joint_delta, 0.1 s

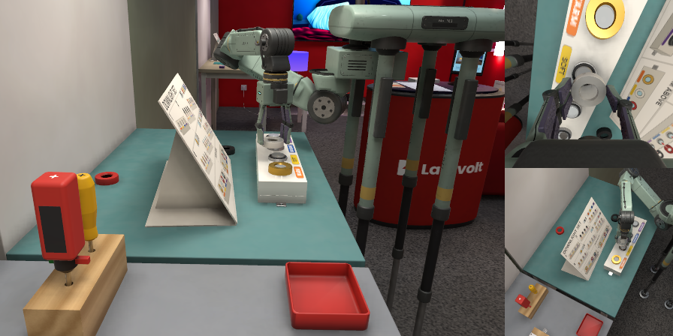R joints 22 112 -62 131 125 -95 6, 412 239 115, 0 -1 -100, 94 34 0, 58. Torso joints 603. Base. Camera 479 1314 413, -1 -94 -34, -100 0 3

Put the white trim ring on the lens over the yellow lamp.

R421482487488478488502493 B500500500
